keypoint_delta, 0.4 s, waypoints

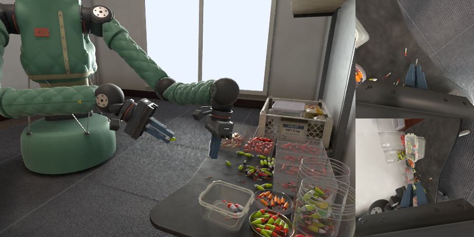R -30 259 649, 84 50 -22, -50 86 7, 10. L 114 351 718, -14 99 -6, -23 2 97, 3. Camera 684, 0 30 95, 100 1 0

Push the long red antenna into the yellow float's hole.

R560530510495509500505491499 L548490511450486470461490485
